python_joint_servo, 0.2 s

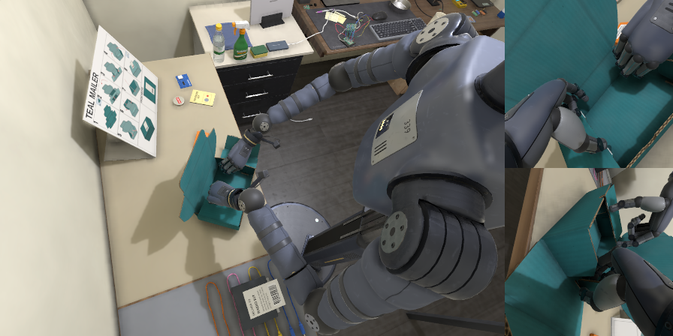R joints 26 27 -69 75 82 -21 -97, 468 -30 846, 52 16 -84, -19 98 7, 15, tips 15 34 123, 21 62 125, 4 66 125, -12 64 122, -28 66 109. L joints -3 20 -34 104 -2 -56 30, 425 115 897, 1 -1 -100, -98 20 -1, 50, tips 16 -2 124, 15 -91 125, 6 -44 74, -10 -40 66, -21 -39 59. Torso joints 923. Base. Camera 313 380 1747, 6 -44 -90, -92 -38 12
right.servo_j([0.457, 0.478, -1.201, 1.311, 1.435, -0.364, -1.701])
right.gripper.move(0.015)
right.move_thumb(0.015, 0.034, 0.123)
right.move_index(0.021, 0.062, 0.125)
right.move_middle(0.004, 0.066, 0.125)
right.move_ring(-0.012, 0.064, 0.122)
right.move_little(-0.028, 0.066, 0.109)
left.servo_j([-0.052, 0.357, -0.586, 1.821, -0.043, -0.984, 0.528])
left.gripper.move(0.050)
left.move_thumb(0.016, -0.002, 0.124)
left.move_index(0.015, -0.091, 0.125)
left.move_middle(0.006, -0.044, 0.074)
left.move_ring(-0.010, -0.040, 0.066)
left.move_little(-0.021, -0.039, 0.059)
torso.move(0.923)
base.move(0.000, 0.000, 0.000)

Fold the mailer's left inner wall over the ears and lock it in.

right.servo_j([0.457, 0.477, -1.202, 1.310, 1.436, -0.364, -1.702])
right.gripper.move(0.014)
right.move_thumb(0.015, 0.035, 0.124)
right.move_index(0.021, 0.059, 0.125)
right.move_middle(0.004, 0.062, 0.125)
right.move_ring(-0.013, 0.058, 0.122)
right.move_little(-0.028, 0.060, 0.109)
left.servo_j([-0.060, 0.358, -0.584, 1.820, -0.052, -0.971, 0.533])
left.gripper.move(0.052)
left.move_thumb(0.017, -0.001, 0.124)
left.move_index(0.015, -0.091, 0.126)
left.move_ring(-0.010, -0.041, 0.065)
